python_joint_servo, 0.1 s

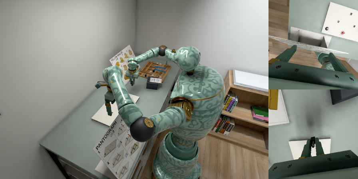R joints 110 30 -110 85 -107 92 107, 560 -169 121, 0 0 -100, -99 -15 0, 15. L joints 153 63 -117 108 164 -130 89, 417 343 345, 0 0 -100, 0 -100 0, 110. Torso joints 273. Base. Camera 80 831 937, 33 -71 -63, -91 -42 1
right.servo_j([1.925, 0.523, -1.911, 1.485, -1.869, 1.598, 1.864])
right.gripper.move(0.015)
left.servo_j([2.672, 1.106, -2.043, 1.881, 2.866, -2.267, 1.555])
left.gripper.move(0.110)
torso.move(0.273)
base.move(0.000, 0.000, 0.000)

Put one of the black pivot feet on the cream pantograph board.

right.servo_j([1.854, 0.356, -1.885, 1.352, -1.883, 1.575, 1.972])
right.gripper.move(0.000)
left.servo_j([2.672, 1.107, -2.043, 1.881, 2.866, -2.268, 1.554])
